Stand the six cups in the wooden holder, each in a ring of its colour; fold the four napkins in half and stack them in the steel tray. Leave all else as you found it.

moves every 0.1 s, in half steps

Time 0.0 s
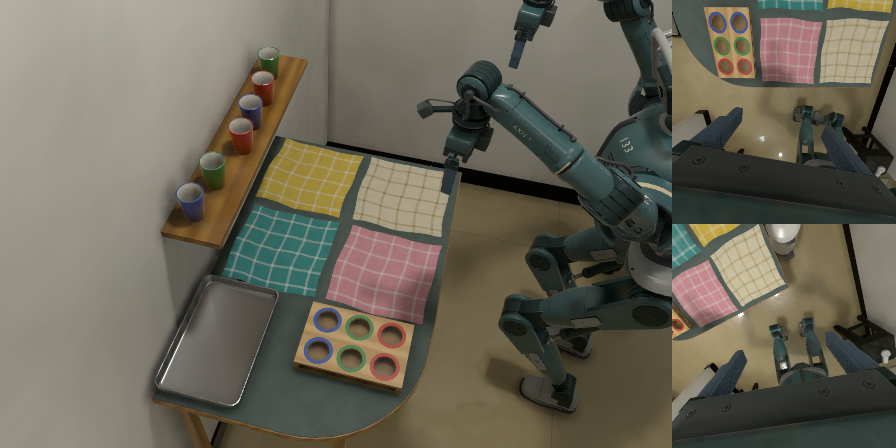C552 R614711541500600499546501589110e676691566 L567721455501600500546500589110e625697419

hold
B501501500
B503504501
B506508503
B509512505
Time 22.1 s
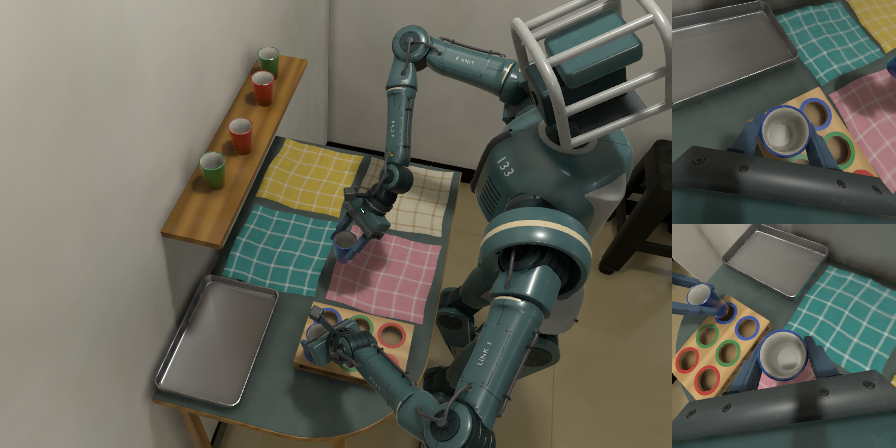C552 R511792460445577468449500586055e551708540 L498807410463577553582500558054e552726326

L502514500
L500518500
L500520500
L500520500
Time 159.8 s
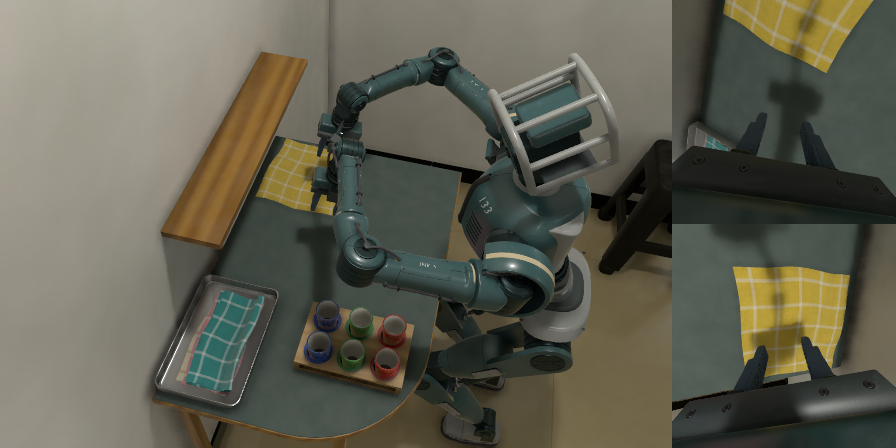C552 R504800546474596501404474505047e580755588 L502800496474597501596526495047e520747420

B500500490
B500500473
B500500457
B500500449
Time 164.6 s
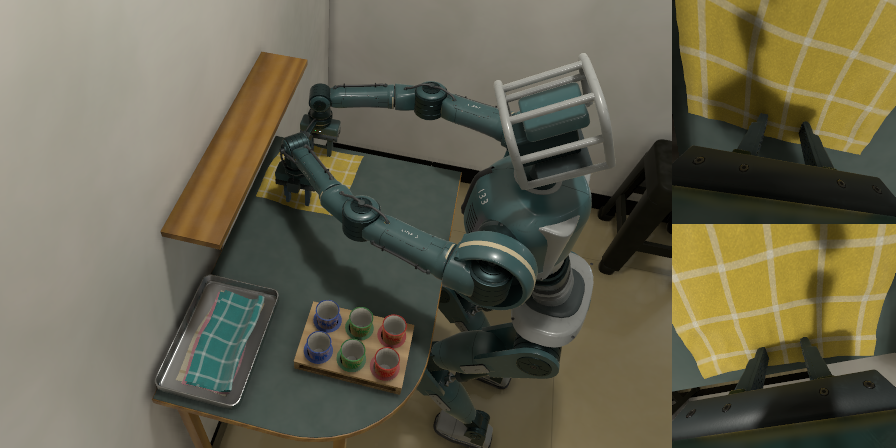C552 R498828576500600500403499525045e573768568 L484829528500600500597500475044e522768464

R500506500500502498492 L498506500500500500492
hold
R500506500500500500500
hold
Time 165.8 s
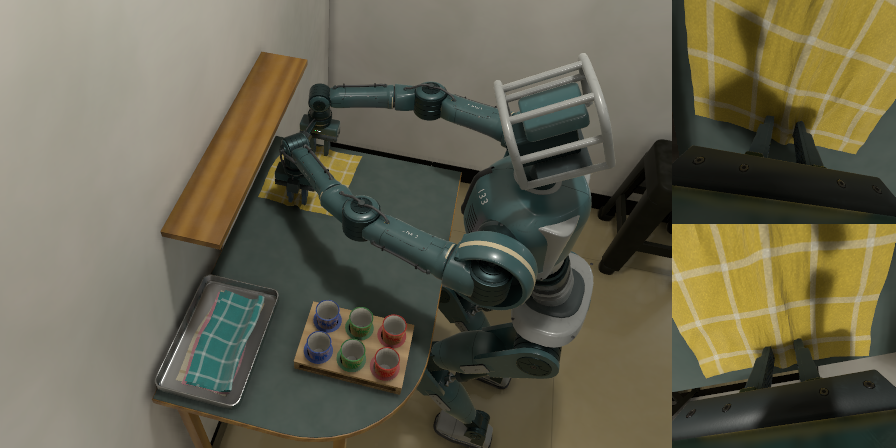C552 R498828576500600500403500525028e572768567 L483829528500600500597500475028e522768464

hold
hold
hold
R500506502498500498492 L500506500500500500490
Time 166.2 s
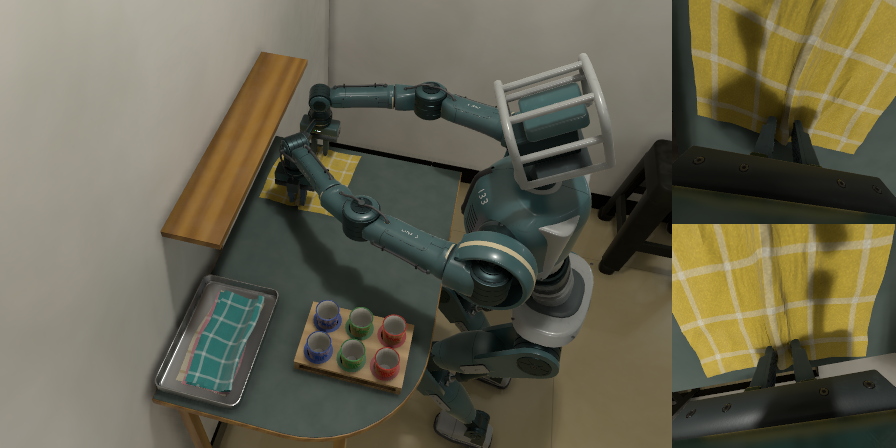C552 R498828576499600500403499525021e572768567 L483829528500600500597500475021e522768464

L500506500500500500490
R502506500500500500500
R502506500
hold
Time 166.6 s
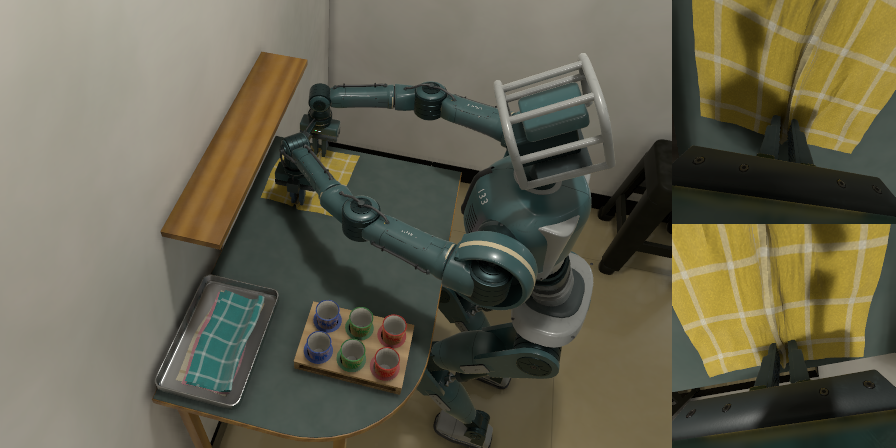C552 R498828576499600500403499525013e572768567 L484829528500600500597500475012e522768464

hold
R502506500500500498493 L498506500500500500494
R502506500500500498493 L498506500500500500494
R502506500500500500494 L498506500500500500494
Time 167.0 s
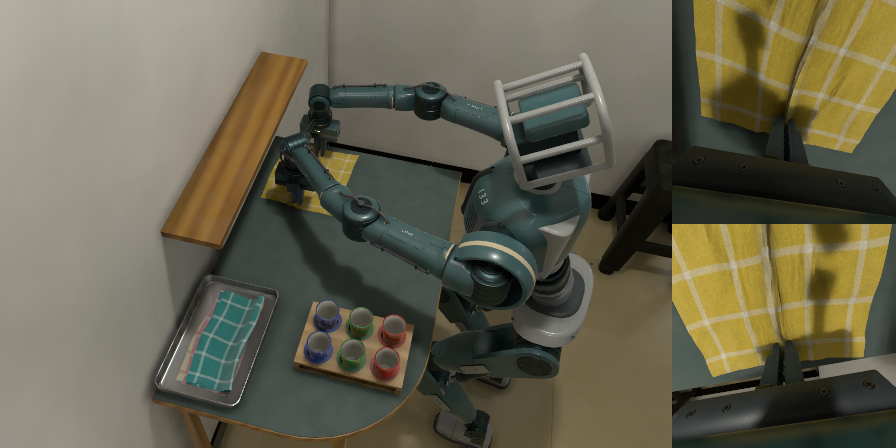C552 R498828576500600500403500525004e572768567 L484829528500600500597500475002e522768464

R500506502500500500500
hold
hold
hold
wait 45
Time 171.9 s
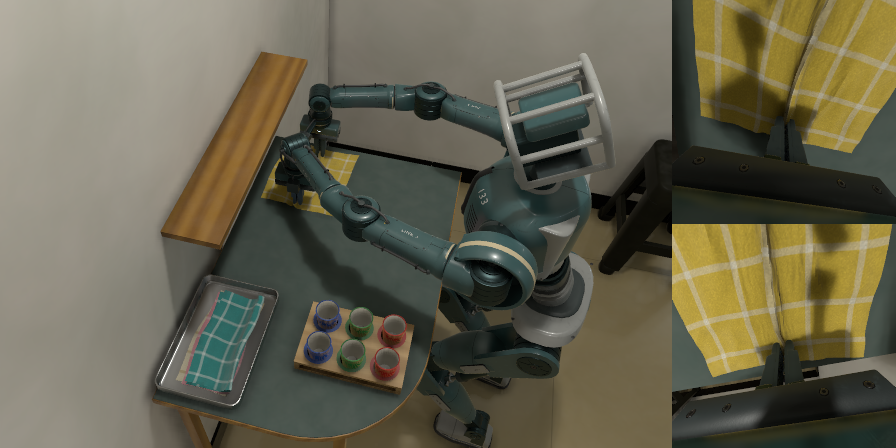C552 R498828576500600500403500525004e572768567 L484829528500600500597500475002e522768464

R500502502500500502500 L498502500500500502500
R500498502501500504500 L498498500501500504500
R500492502502500509495e515486526 L498490502502500509500
R500484500504500511500e524482532 L500482502503500513500
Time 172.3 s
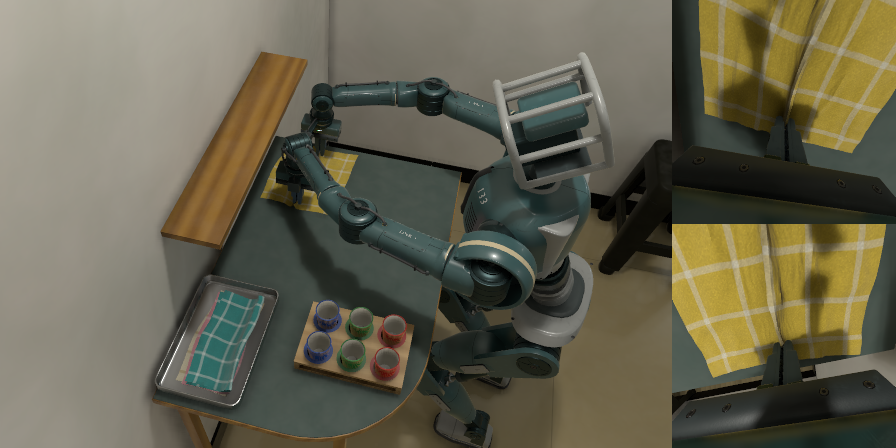C552 R498827576495600501403495525002e575767571 L483828528495600501597505475002e521767461

R502478500503500513500 L502478500503500513500e483474476
R502478500503500513500 L500478498503500513500e483474474
R500474500503500515500 L500474500503500515500
R500474498503500515500 L502474500505500515500
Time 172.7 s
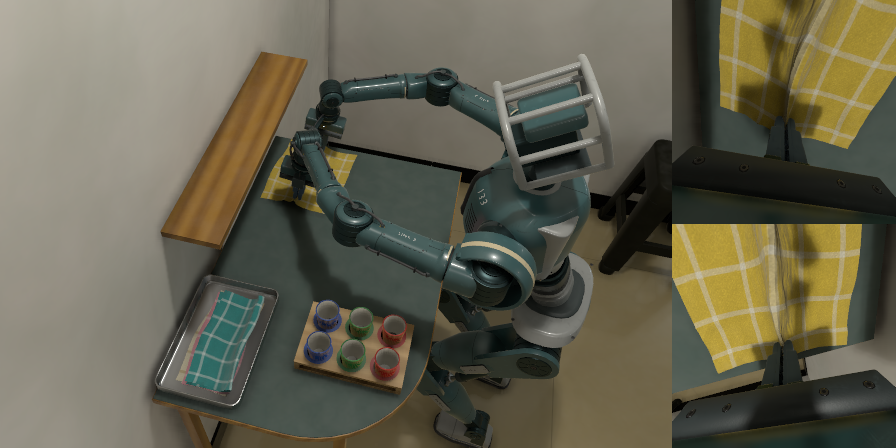C552 R498822576485599504404484525002e581765578 L484823528484599504596516475002e517762456

R500470498505500517500 L504470501505500515500
R502468498504500519500 L502468498505500517500
R502466500504500521500 L502464498506500520500
R502464500506500522500 L502462498506500522500
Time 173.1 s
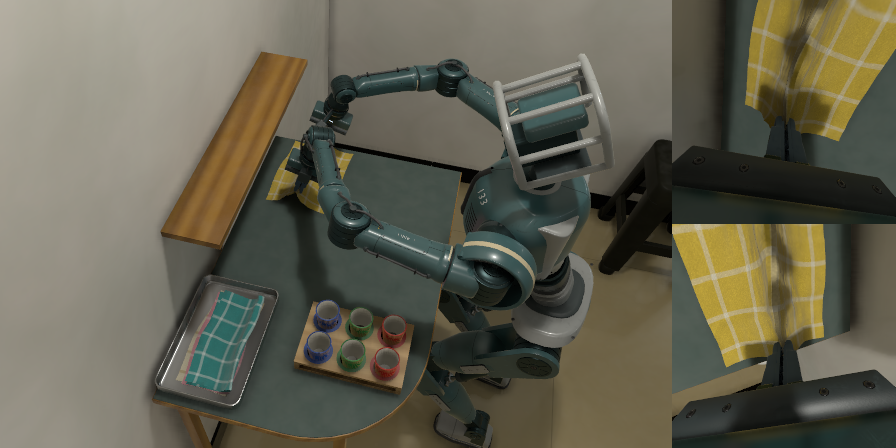C552 R498814576470595507408469524002e588762584 L484815528471595508592530476002e515757450

R502462498506500520500 L502462498506500522500
R504460499504500519500 L504460501504500519500
R504462499505500517500e531484519 L504460499505500517500
R506462499505500517500e525480516 L506462499505500515500
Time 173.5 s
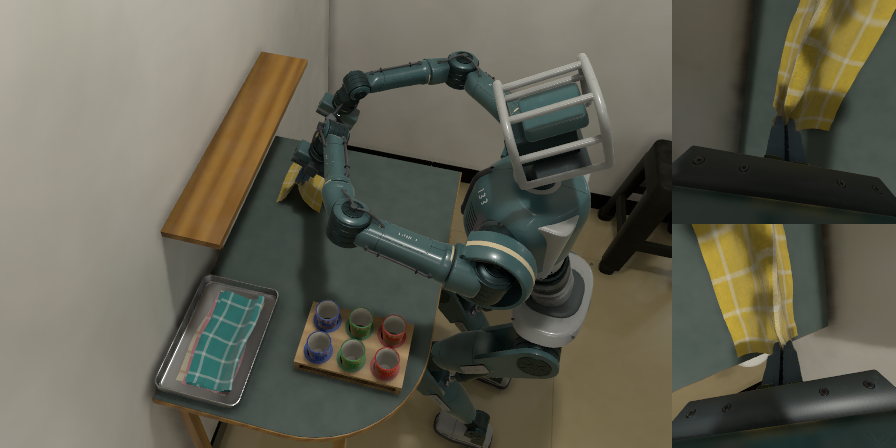C552 R499806575457590511413456523002e595759589 L485806528457590511587545478002e514751447

R509460496505502515500 L507460497505502515500
R513458495503504513500 L511458496503504515500
R516454493503506513500 L513454495503506513500
R520452494505508513500 L513450495503508513500
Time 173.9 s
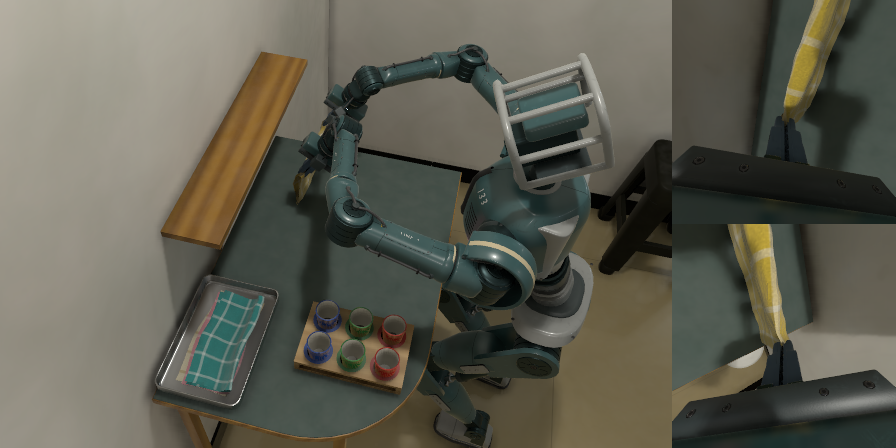C552 R503796574448584516420446524002e601756592 L487797527448584516581554476002e514746443

R522452490505510513500 L515450495503510513500e502468480
R522454490503510513500 L515452495503510513500e503468478
R520460492504510511500 L513460495504510511500e502474480
R518466493502508509500 L511466496504508509500
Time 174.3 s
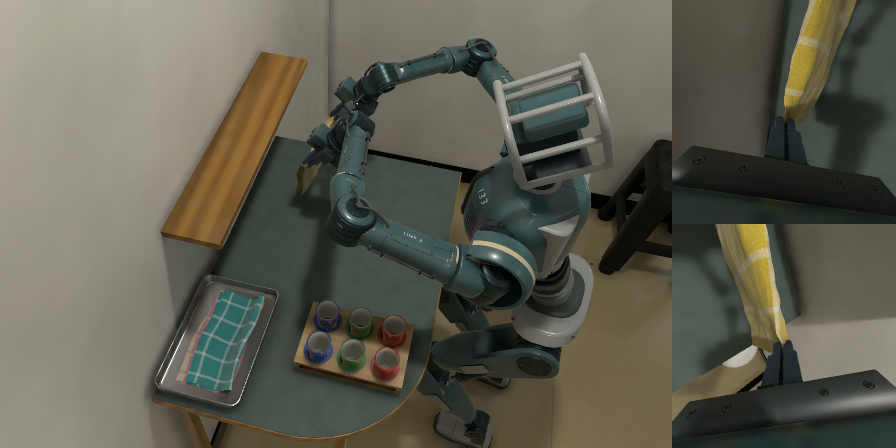C552 R507787573442579522426438528002e605752594 L490788526442579521574561472002e515739439

R513474495501506504500 L509474498503506507500
R509482498502504502500 L506482499501504504500
R503492496502502502500 L502492498
L500500498500502500500
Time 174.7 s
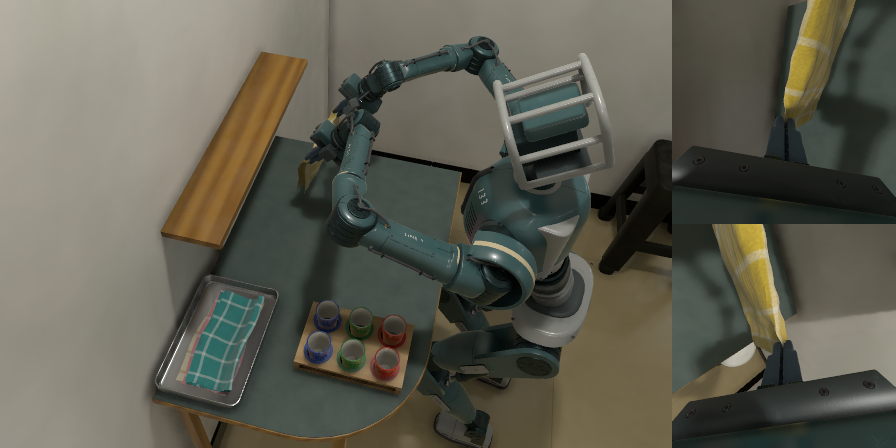C552 R509783572441577525429436529002e607751594 L492784525440576525571564471002e515737437

L500502500
hold
hold
L500500500 B500502501
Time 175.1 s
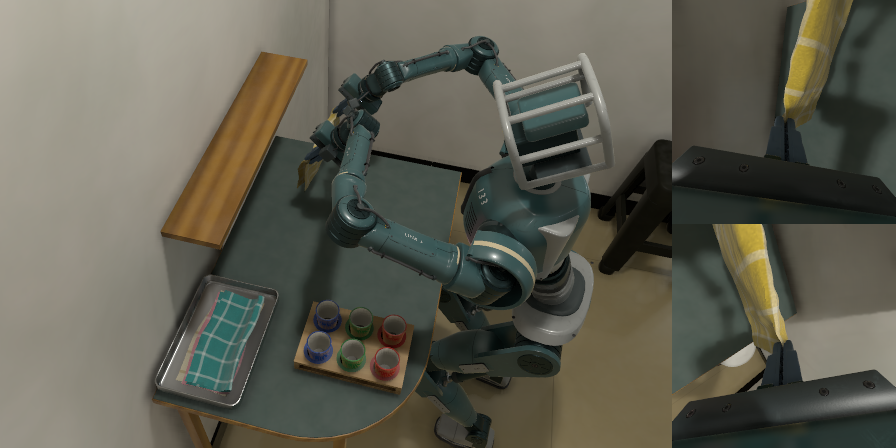C552 R509783572441577524429436529002e607751594 L492784525441577525571564470002e515737437

B499506503
B498510505
B498515506
R500500500 B497520508
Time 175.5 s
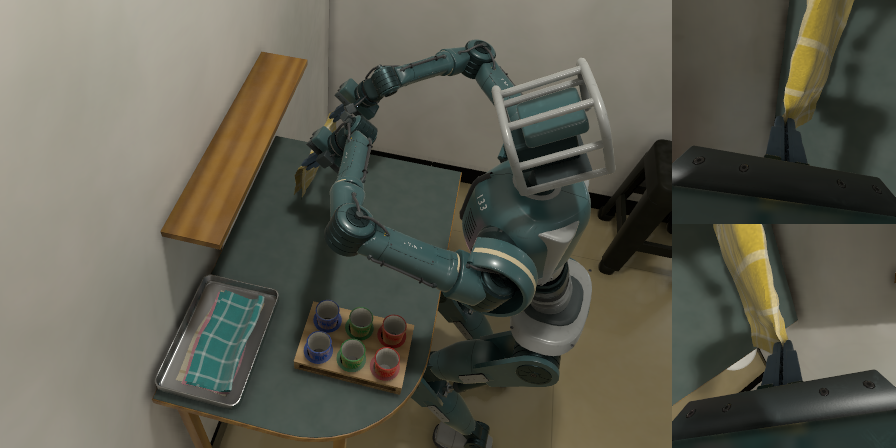C552 R506783565440577523429436528002e604751590 L489784518440577524571564471002e514737432

B496524510
B496527512
B496529513
B495532514
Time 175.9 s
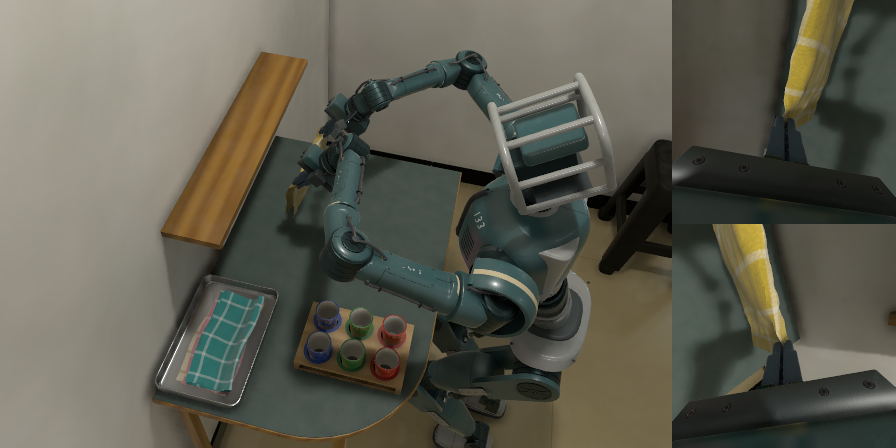C552 R499783549439577521428436525002e596751578 L484784502439577522572564474002e512737417

B494534515
B494536516
B494537516
B494537516
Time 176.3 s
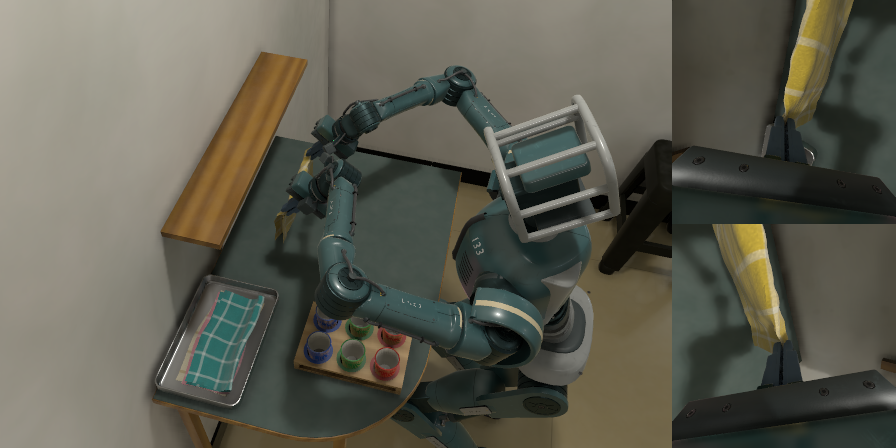C552 R490783527439577518426436522002e587751562 L478784479438577519573564478002e510737396

B494536516
B495535516
B495534515
B495532514
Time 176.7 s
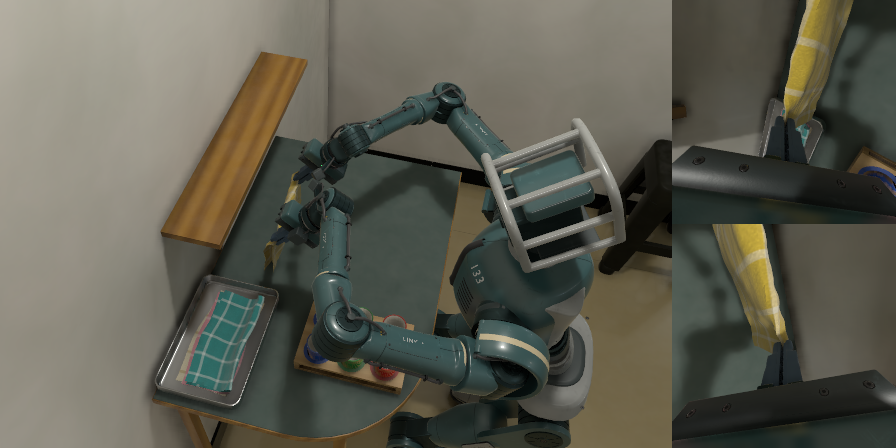C552 R483783506438577515426436518002e577751545 L473784457438577516574564481002e509737376

B495529513
B496526511
B497522510
B497518508
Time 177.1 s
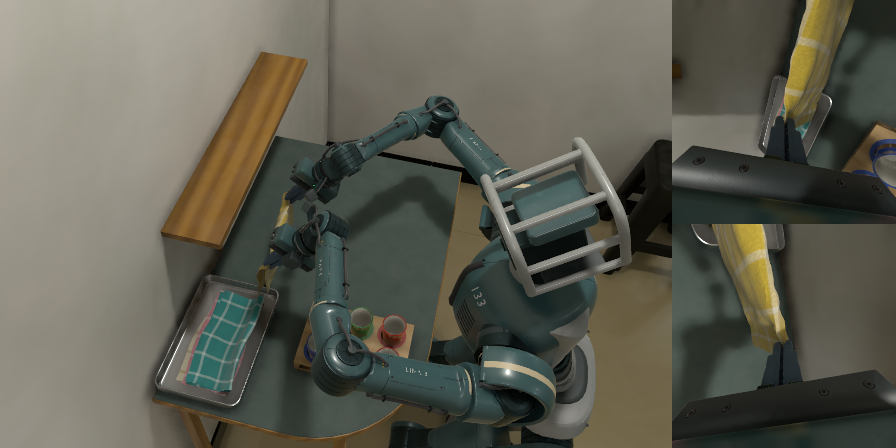C552 R479783490437577513425436516002e571751532 L470784442437577514575564484002e509737360

B498514506
B499509504
B499505502
hold
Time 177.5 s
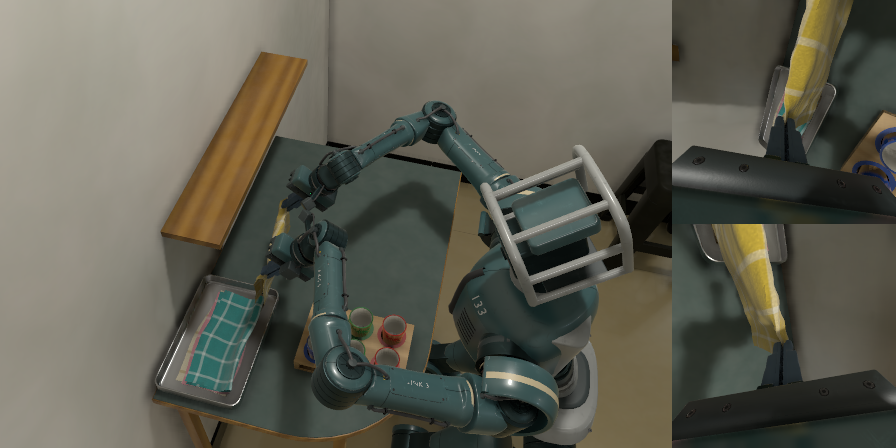C552 R478783485437577513425436515002e569751527 L469784437437577513575564484002e509737354

hold
hold
hold
hold
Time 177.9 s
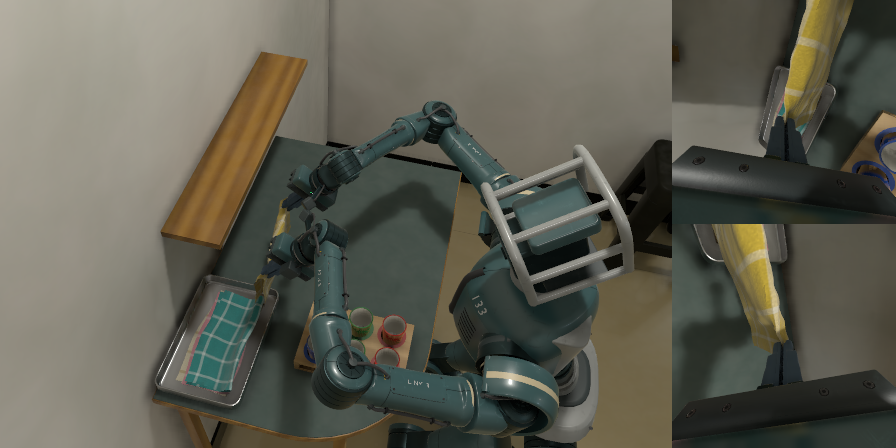C552 R478783485437577513425436515002e569751527 L469784437437577513575564484002e509737354

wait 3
R497500495 L497500495
R493500486502500502500 L492500488502500502500
R486502477501502506500 L486502477501502504500
R482502470500502508500 L480502467501502506500
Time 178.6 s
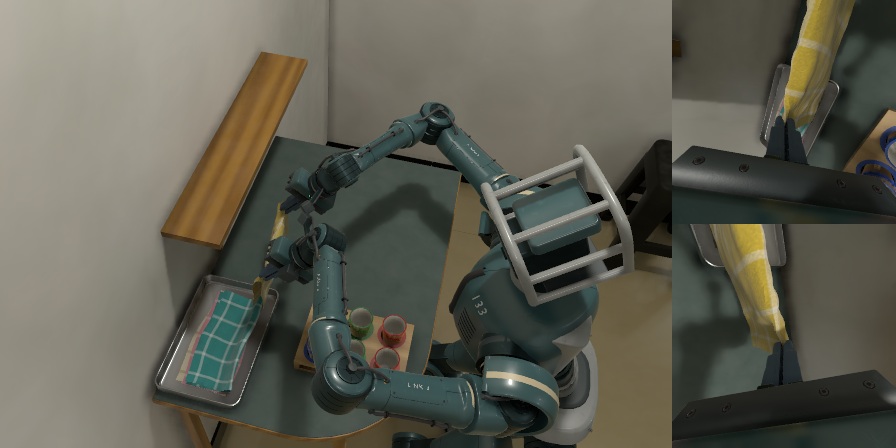C552 R476783483436575513426434515002e567751525 L468784434436575514574566484002e509738351

R478502459502502509500 L474502460502502509500
R475502454504502509500 L469502453502502511500
R470502449504502511500 L466502446502502511500
R466502446503504513500 L464504446503502513500
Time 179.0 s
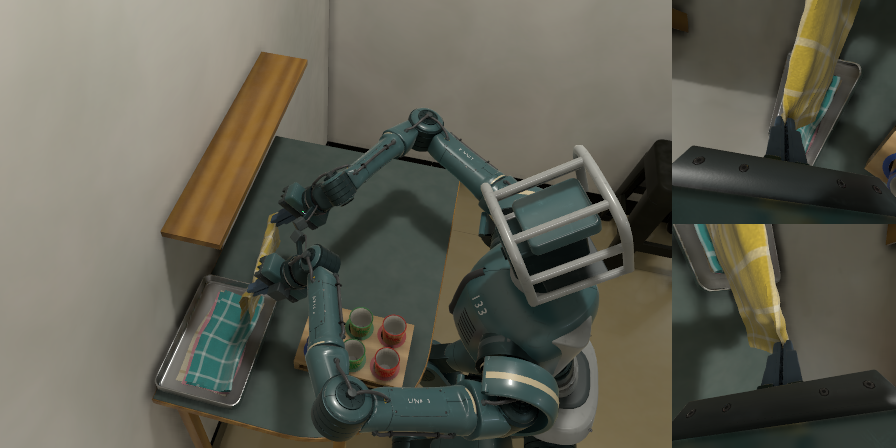C552 R471784473431570516431429515002e560752519 L462784424431570516569571484002e509740341

R467504444503504513500 L461504443503502513500e508510440
R465504444503502513500 L461504443503502513500e512506443
R464504446503502513500 L460502447503502513500
R466504448501502513500e466500456 L462504449502502511500
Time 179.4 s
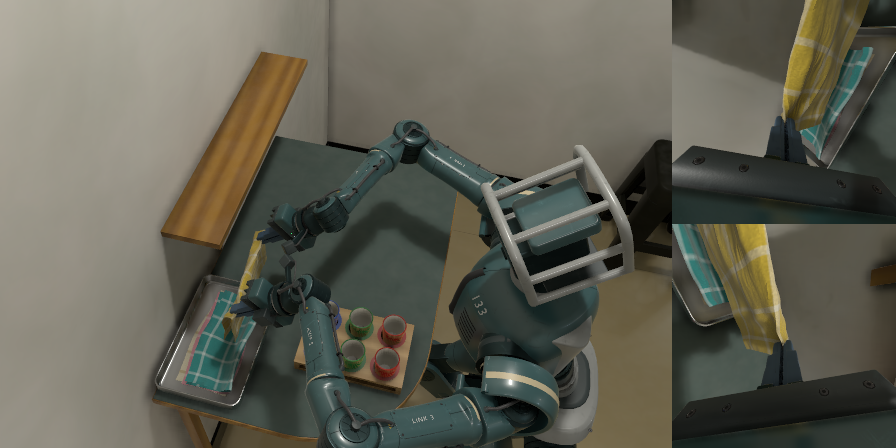C552 R463785460425563519439422515002e551753509 L453785412424563519561578485002e512742328

R469504455501500513500 L465506454502502511500
R469504461504500511500 L467506460502502511500
R470506467502500511500 L468506467502500511500
R470508469502500509500 L466506468502500509500
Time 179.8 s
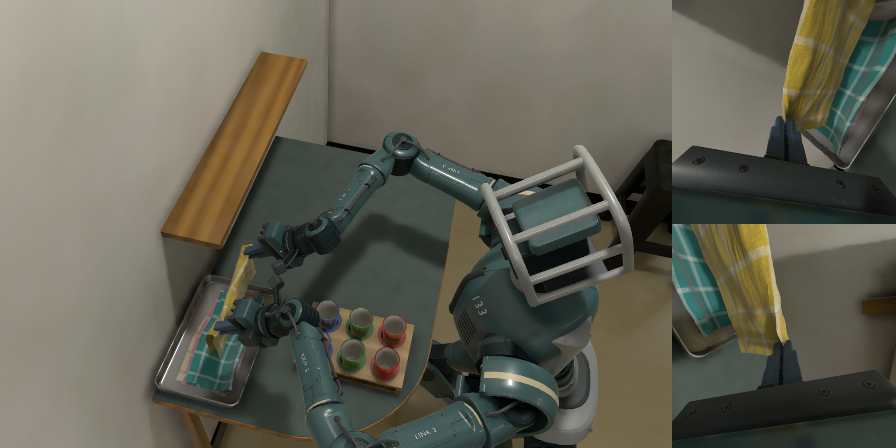C552 R456786451420556520445417514002e545754501 L446787403420556521554583485002e514746320

R467510471502500509500 L465508470502500509500
R465510470502500509500 L465512470502500509500
R466510475502500509500 L466512475502500509500
R467510481502500509500 L468510479502498509500
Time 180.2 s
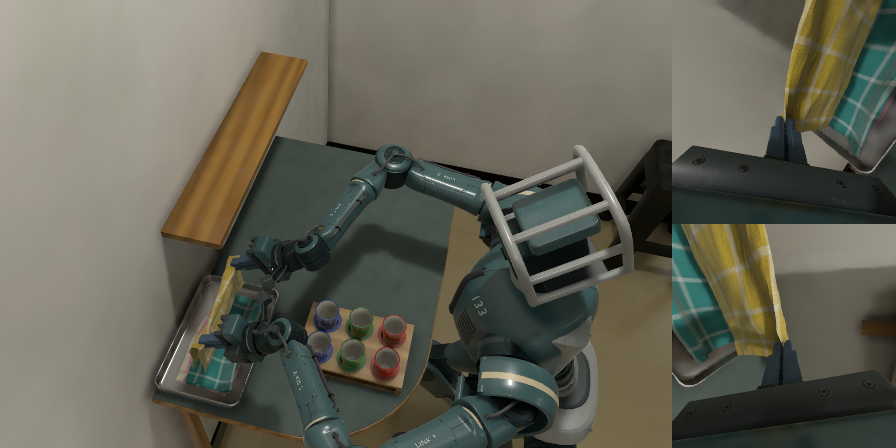C552 R449788445417551522451414513002e541756493 L438789396417551522549586487002e515750316

R468510487502500509500 L470510488503500507500
R471510494503500507500 L471510494503500507500
R473512501501500504500 L471510500
R474512507501500504500 L474510507501500504500
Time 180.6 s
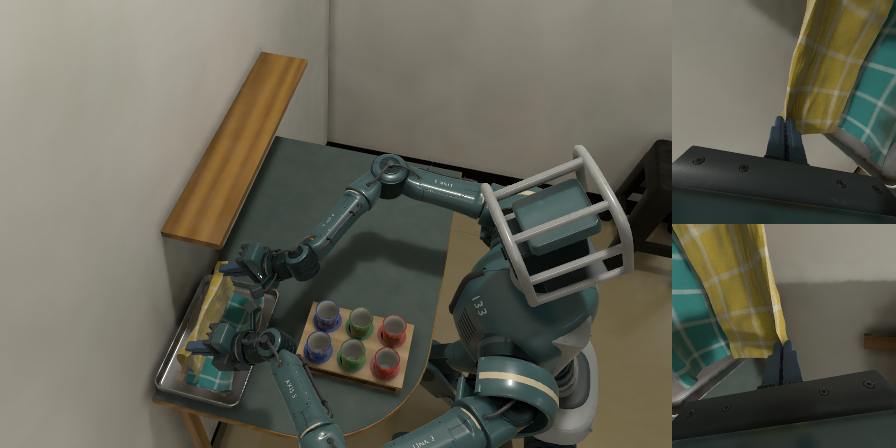C552 R443790443415547523455412512002e538759488 L432791395414547522545588488002e514753317

R472510508501498506500 L474512509501500504500e490506518
R472510506501498506500 L472512508501500504500e490506520
R474510507501500504500 L474510507501500504500e493506515
R478508508 L476508505501500504500
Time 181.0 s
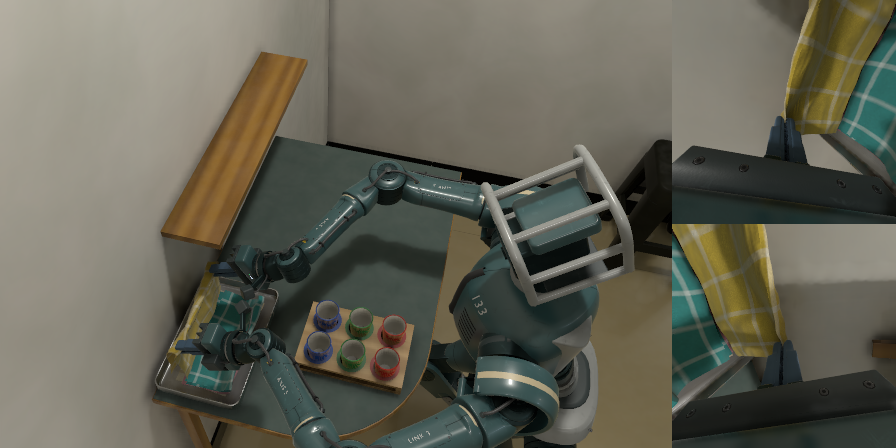C552 R436793445413543522458410511002e538762485 L426794397413544523542590489002e512754321

R483506505502500502500 L483504505
R489504504 L489504504
R494502501
hold
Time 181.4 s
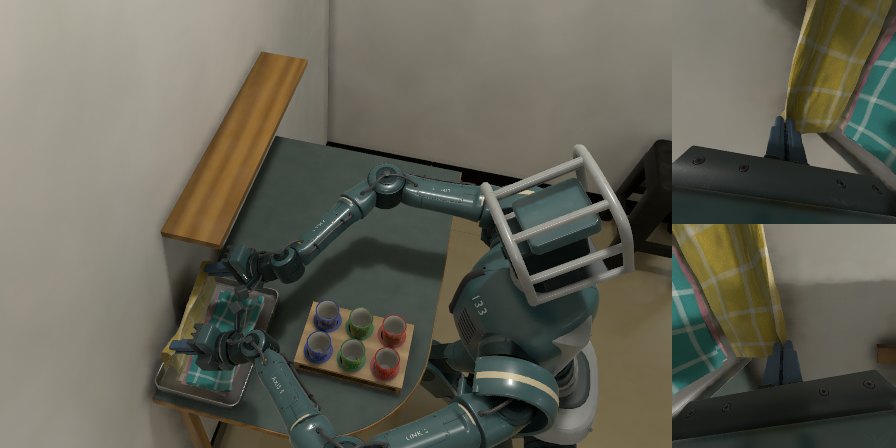C552 R433794446412542523459409510002e537763484 L423795397412543523541590489002e511755323

hold
hold
hold
hold
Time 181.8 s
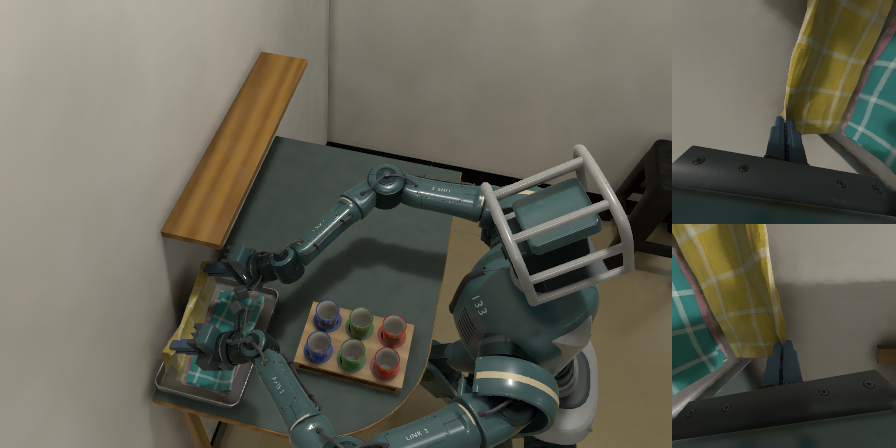C552 R433794446412542523459409510002e537763484 L423795397412543523541590489002e511755323

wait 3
R504502501 L502502500
R506504499498500498500 L504504499
R509508498499500496500 L507506497498500498500
R513508495499500496500 L511508496499500496500
